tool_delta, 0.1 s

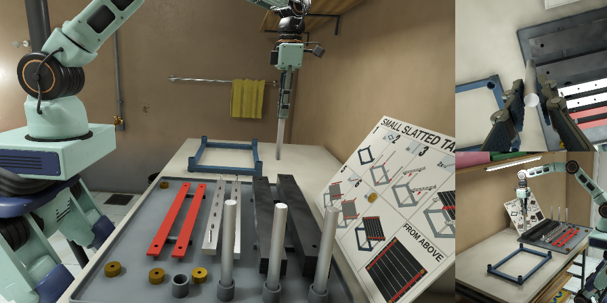R 168 109 818, 0 100 -1, -3 -1 -100, 18. Base. Camera 362, 1 28 96, 100 -5 0

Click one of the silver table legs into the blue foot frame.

R482450510500500500490 B500500500
